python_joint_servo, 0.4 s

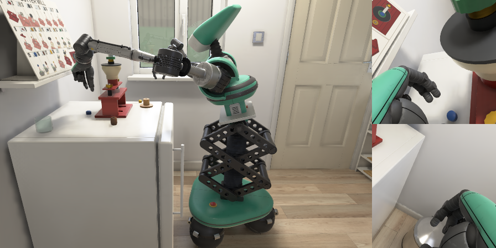R joints 85 49 -40 133 70 -100 60, 459 -104 961, -2 15 -99, 98 20 1, 17, tips 15 24 124, 15 70 125, 7 43 74, -10 41 66, -21 39 60. L joints -42 128 64 55 137 -75 -44, 653 357 983, -5 -11 -99, -72 70 -4, 41, tips 15 -19 124, 23 -74 125, 6 -75 125, -10 -40 66, -21 -39 59. Torso joints 119. Base. Camera 56 1368 1219, 15 -93 -35, -99 -16 2
right.servo_j([1.488, 0.856, -0.692, 2.319, 1.224, -1.740, 1.045])
right.gripper.move(0.017)
right.move_thumb(0.015, 0.024, 0.124)
right.move_index(0.015, 0.070, 0.125)
right.move_middle(0.007, 0.043, 0.074)
right.move_ring(-0.010, 0.041, 0.066)
right.move_little(-0.021, 0.039, 0.060)
left.servo_j([-0.736, 2.235, 1.119, 0.962, 2.393, -1.301, -0.760])
left.gripper.move(0.041)
left.move_thumb(0.015, -0.019, 0.124)
left.move_index(0.023, -0.074, 0.125)
left.move_middle(0.006, -0.075, 0.125)
left.move_ring(-0.010, -0.040, 0.066)
left.move_little(-0.021, -0.039, 0.059)
torso.move(0.119)
base.move(0.000, 0.000, 0.000)

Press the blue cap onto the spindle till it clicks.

right.move_thumb(0.015, 0.025, 0.124)
left.servo_j([-0.893, 2.286, 1.118, 0.940, 2.393, -1.186, -0.965])
left.move_index(0.023, -0.075, 0.125)
left.move_ring(-0.010, -0.040, 0.065)
